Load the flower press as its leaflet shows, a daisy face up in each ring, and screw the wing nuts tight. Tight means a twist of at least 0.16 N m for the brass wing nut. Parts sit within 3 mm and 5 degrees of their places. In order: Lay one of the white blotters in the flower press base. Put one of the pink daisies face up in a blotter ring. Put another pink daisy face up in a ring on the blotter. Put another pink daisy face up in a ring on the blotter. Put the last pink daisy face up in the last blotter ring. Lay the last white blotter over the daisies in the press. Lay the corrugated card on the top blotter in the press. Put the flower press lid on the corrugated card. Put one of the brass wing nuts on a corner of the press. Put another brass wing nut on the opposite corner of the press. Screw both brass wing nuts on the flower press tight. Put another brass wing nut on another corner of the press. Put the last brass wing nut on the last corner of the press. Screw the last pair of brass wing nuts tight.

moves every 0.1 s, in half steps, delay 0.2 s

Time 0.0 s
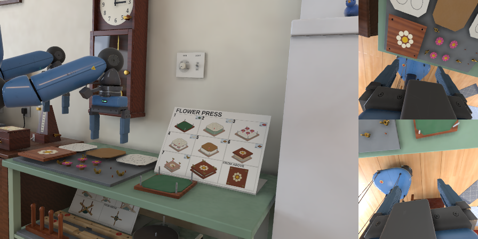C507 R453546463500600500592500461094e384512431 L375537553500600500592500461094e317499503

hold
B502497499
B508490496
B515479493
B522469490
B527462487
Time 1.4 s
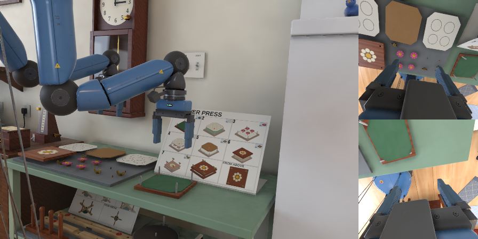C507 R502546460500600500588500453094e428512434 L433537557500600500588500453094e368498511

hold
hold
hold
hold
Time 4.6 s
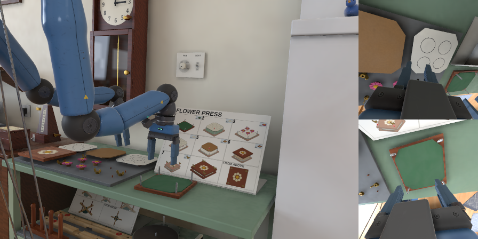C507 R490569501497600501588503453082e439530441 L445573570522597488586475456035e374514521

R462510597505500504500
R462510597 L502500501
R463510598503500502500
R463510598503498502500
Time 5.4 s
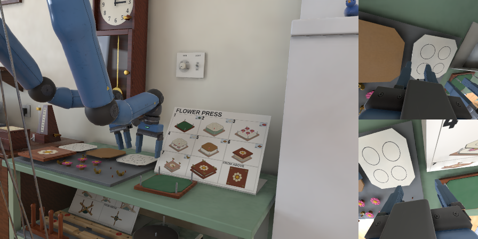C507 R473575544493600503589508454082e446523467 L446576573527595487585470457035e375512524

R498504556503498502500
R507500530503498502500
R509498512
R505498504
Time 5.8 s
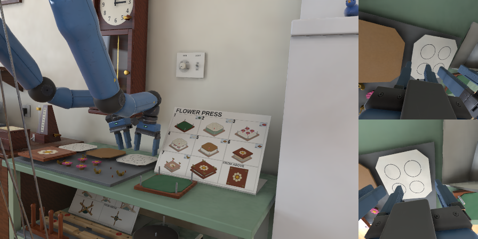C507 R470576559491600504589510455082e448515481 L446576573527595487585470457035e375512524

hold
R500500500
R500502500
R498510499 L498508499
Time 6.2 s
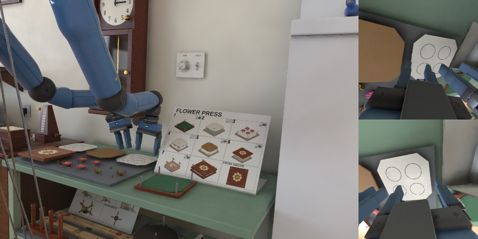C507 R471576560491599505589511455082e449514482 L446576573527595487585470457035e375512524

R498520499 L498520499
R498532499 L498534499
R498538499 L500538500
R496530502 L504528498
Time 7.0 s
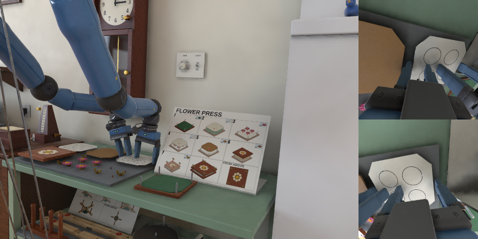C507 R470586561491599505589510455082e449513483 L447585572526595486585470457035e377511525

R494476501 L504476495498500499500
R491464488 L499462484
R486458469 L492458464
R478468440 L484468435
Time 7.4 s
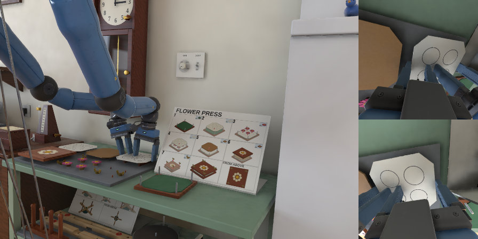C507 R469582560491600505589510455083e448514483 L448582571526596486585470457036e376511524

R471482415 L478482410498498499500
R468494400500498503500 L474494395
R473498399 L480498394
R497500408500498503500 L504498402
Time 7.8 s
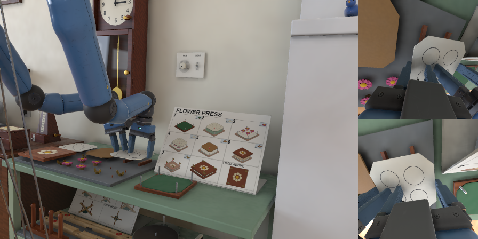C507 R465576546492600505589510455083e444522470 L443576557526596487586470458036e369520514

R526500419 L533500414498498499500
R553500430 L560500425
R571502436499498502500 L578500431
R580502438 L585498434500498497500
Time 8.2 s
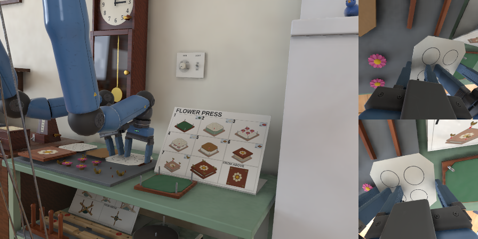C507 R467576526491599505589510456083e439528453 L445576537526596487586471459036e362525502

R580500438500498500500 L588498434500498497500
R578498436 L586496433
R578498436502498501500 L585496434
R578500441 L583496437500498497500
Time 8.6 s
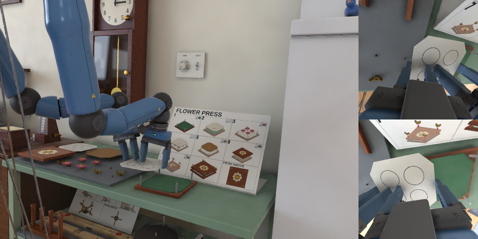C507 R485577512491599504590510457084e441529447 L463576523526596488587471459036e372522500

R571500446499498502500 L578496441
R553500460 L559496455
R532500474 L539496472
R512500487 L519496485
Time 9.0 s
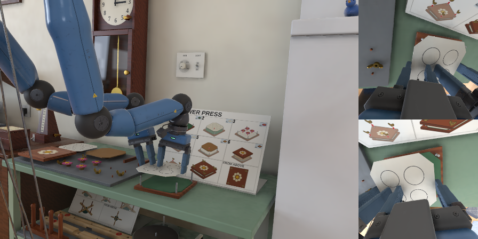C507 R501576500490599504590511458083e446529446 L480576510526596488587471460036e385515497

L508496493
R497498500
hold
hold
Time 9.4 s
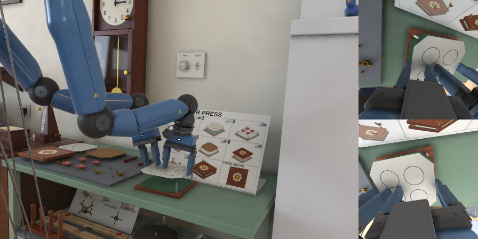C507 R504577497490599504590510459083e448528446 L483576507527596488587471460036e389513496

R497506500 L504504498
R496512502 L503512500
R496522502 L503522500
R498532503 L504532498
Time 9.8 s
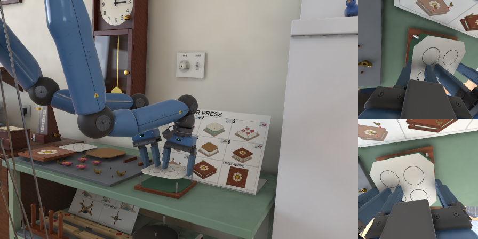C507 R505578497490599504590510459083e448528446 L483577507527596488587471460036e389513497

R499538502 L506536499
R497536500 L506532499
R497528500 L503524500
R497518500 L501516498
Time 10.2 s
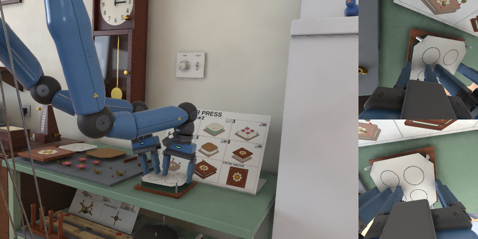C507 R505585498490599504590510459083e448528446 L483584507527596488587471460036e391512497

R501504498 L497504500
R507492498 L493490502
R508472496 L489472504
R504452498 L484454508
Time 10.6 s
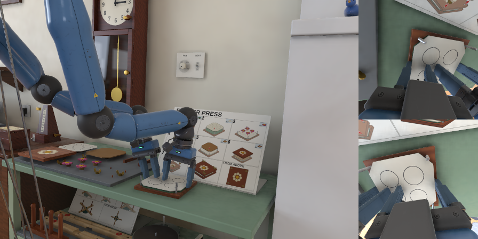C507 R505587497490599504590511459082e448528446 L483587508527595488587470460035e391511497

R487450508501498498500 L471450518499500502500
R468458519 L453460532500500503500
R451476528498498499500 L432478546502500504500
R441492535498498499500 L418494555502502507500
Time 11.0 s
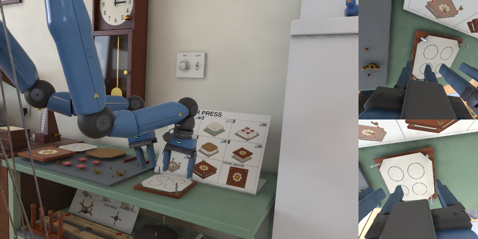C507 R504578498491599505591510459082e448528446 L478578511527596488587470460035e386515497

R435500539498498499500 L411502561502502507500
R435502539498496499500 L410502559504502508500
R434502538 L410502559504502508500
R434500538501498498500 L411502561502502507500
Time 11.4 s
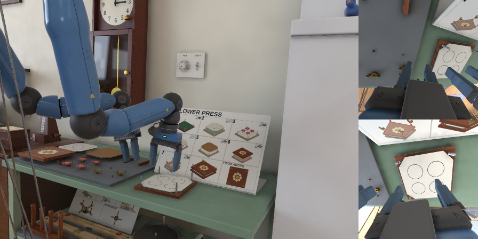C507 R491576506492600503592509461082e443529446 L459576523523597489588475459035e374522499

R435500539500498497500 L411502561502502507500
R435500539500498497500 L411502561505502506500
R435500539500496500500 L411502561505502506500
R434500538500496500500 L410502559502502507500
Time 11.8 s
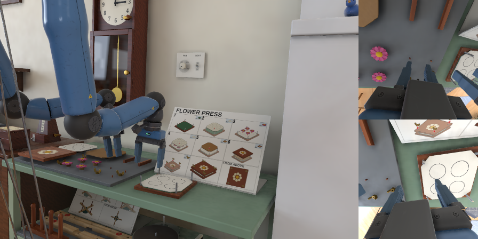C507 R476577515494600502592506462082e439530446 L439576536518598491588480457035e362526500

R435500539 L411502561502502507500
R435500539500498497500 L411502561504502508500
R435500539 L411502561504502508500
R437500537500496500500 L411502561504502508500
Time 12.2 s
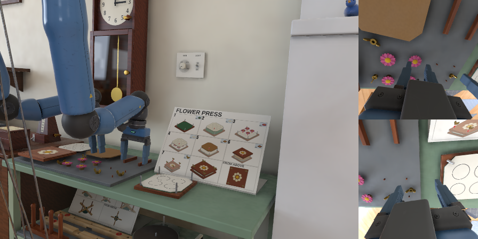C507 R462577523495600502593505464082e437529448 L420576550514599493588485455035e354528500

R437500537500496500500 L411500561
R434500538500498497500 L412500559504500505500
R434500538500498497500 L411502561504502508500
R435500539 L411502561504502508500
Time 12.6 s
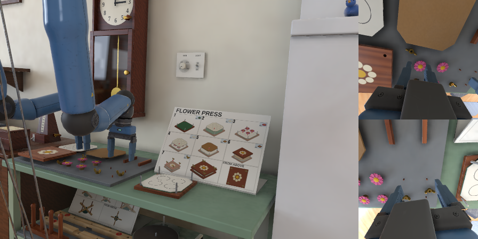C507 R445577533498600501594503467082e434528454 L397577565509599496588490454035e348529502

R435500539500496500500 L411500561504502508500
R435500539498496499500 L412500559504502508500
R438500536498498499500 L415500559505502506500
R442500534501498498500 L422500554504502505500
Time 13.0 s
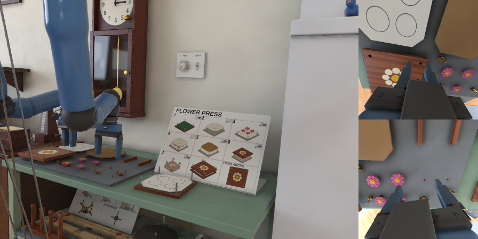C507 R433577540499600500595501469082e432527460 L380577577504600498588495452035e346528505

R456500525501498498500 L440500540502500504500
R474500515 L463498525502500504500
R488500506 L484498511
hold
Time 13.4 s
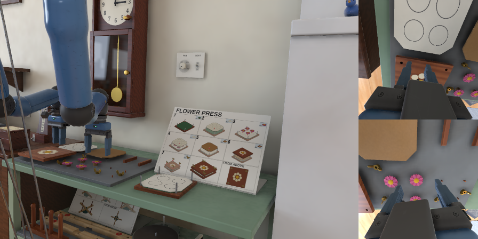C507 R421577547500600500595500470082e428524467 L364577587501600499587499452035e343527510

R500498500
hold
R500500500500500500465 L500500500
R500510500
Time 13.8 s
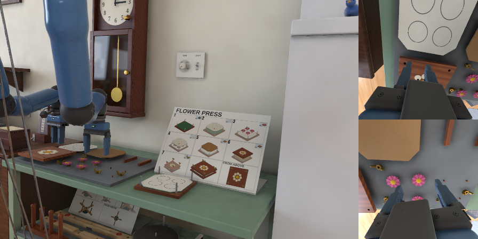C507 R421577547500600500595500470082e427524468 L364577588500600500587500451035e343527511

R503522500
R503532500
R503538500
R500530500
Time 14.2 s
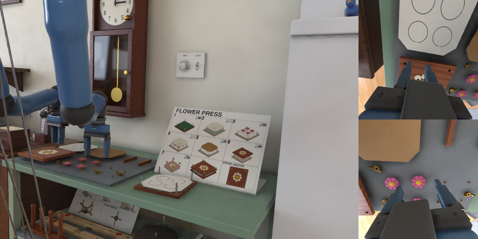C507 R421581547500600500595500470073e428524468 L363577588500600500587500451035e343527511

R500518500
R500508500
hold
hold
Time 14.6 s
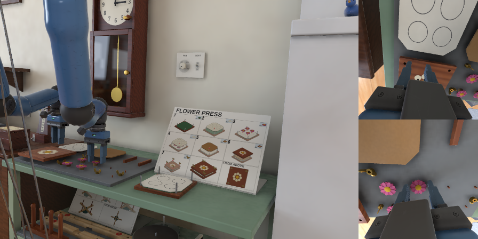C507 R421587547500600500595500470047e428524468 L364577588500600500587500451035e343527511

R500500500500500500497
hold
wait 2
R500498500500500500497
hold
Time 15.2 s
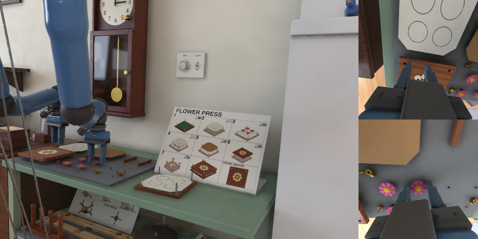C507 R421587548500600500595500470044e428524468 L364577588500600500587500451035e343527511

R500500500500500500497
hold
R498500499500500500497
hold
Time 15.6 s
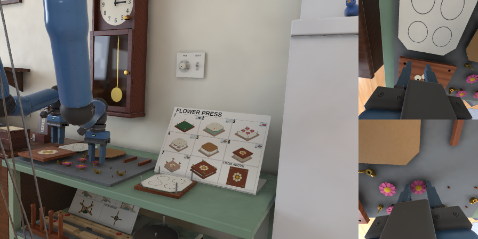C507 R421587548500600500595500470039e428524468 L364577588500600500587500451035e343527511

hold
R501500498500500500497
hold
R500492500
R500484500500500500497
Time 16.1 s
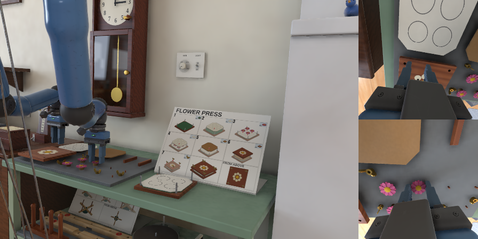C507 R421587547500600500595500470037e428524468 L364577588500600500587500451035e343527511

R508468496
R520456490
R543462480500500500497
R565478467
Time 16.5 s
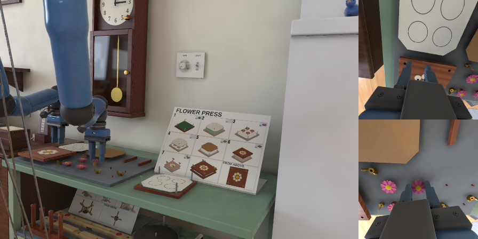C507 R422583547500600500595500470035e428524467 L364577588500600500587500451035e343527511

R583490457500498500500
R591498453500496500500
R593500453498496499497
R594500456
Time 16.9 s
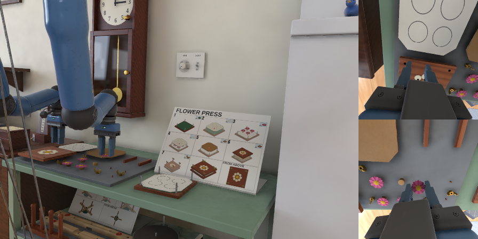C507 R435577541500600501596500470034e432526461 L363577588500600500587500451035e343527511

R592500455500498500500
R593502453
R594500453498498499500
R593500453498496499500
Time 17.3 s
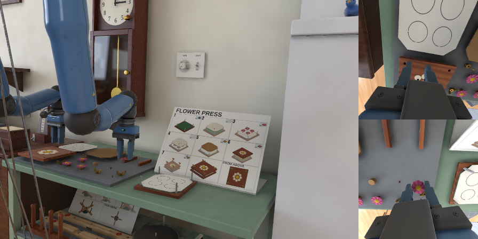C507 R456577530499600500596501473033e436528453 L364577588500600500587500451035e343527511

R592500455
R592500455500498497500
R594500456500496497500
R594500456
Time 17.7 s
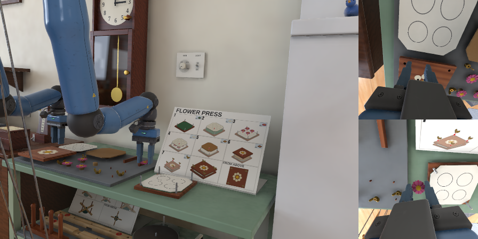C507 R476577520499600500597501475033e440529450 L364577588500600500587500451035e343527511

R589500455500498500500
R584500459
R563498470498498499500
R537498481
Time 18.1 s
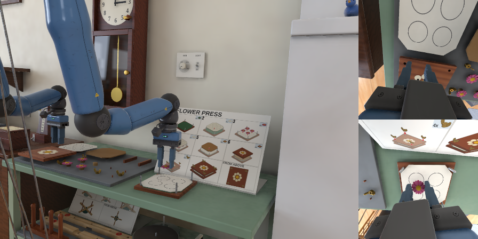C507 R497577510499600500597501477033e445528449 L364577588500600500587500451035e343527511

R517498491
R504500498
hold
hold
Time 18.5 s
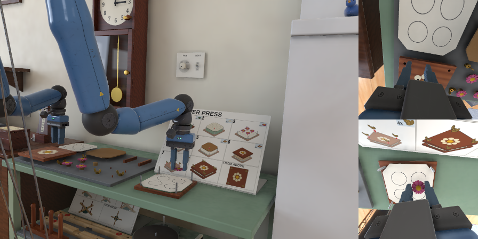C507 R507577505499600500597501478033e449527450 L364577588500600500587500451035e343527511

R500512500
R502526501
R500540500
R499544502
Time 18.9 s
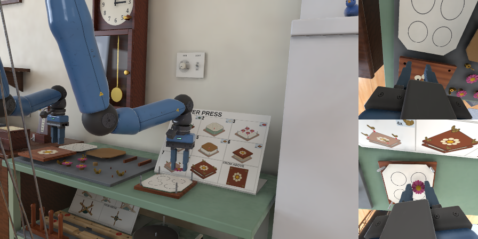C507 R507578505500600500597500478033e449527450 L364577588500600500587500451035e343527511

R499534502
R500518500501502498500
R500508500
hold
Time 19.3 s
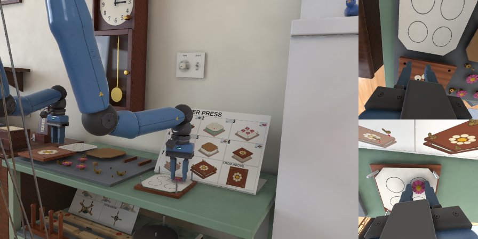C507 R507587505499600500597500478033e449527450 L364577588500600500587500451035e343527511

R500498500
hold
hold
hold
R500498500500500500515
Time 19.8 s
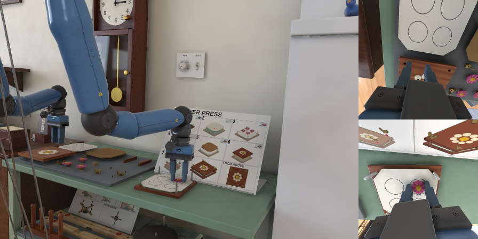C507 R507588505500600500597500477033e449527450 L364577588500600500587500451035e343527511

hold
hold
R500500500
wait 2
R500494500
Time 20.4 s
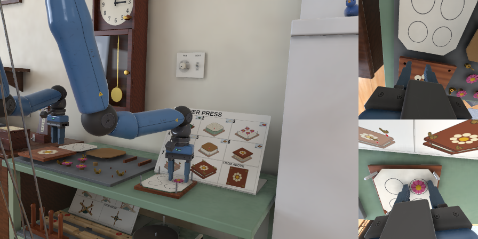C507 R507588505500600500597500477048e449527450 L364577588500600500587500451035e343527511

R500486500
R496470499
R489452502
R468452509
R438466516
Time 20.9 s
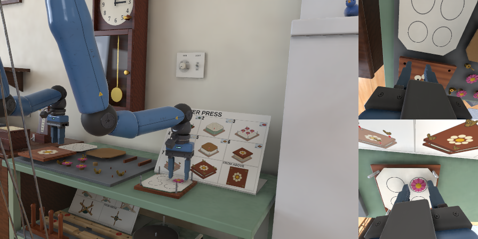C507 R506584505500600500597500477048e449527450 L364577588500600500587500451035e343527511

R413484522500502500500
R401496525
R397500527499502502500
R397500527
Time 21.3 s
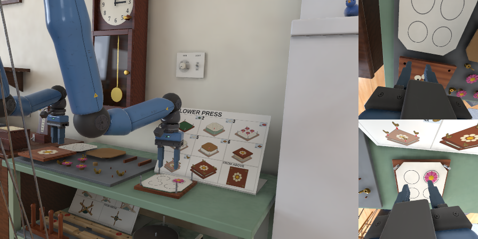C507 R494577509501600500597499476048e443529448 L364577588500600500587500451035e343527511

R394500527502502501500
R392502526
R394502527500502503500
R394500527499504502500
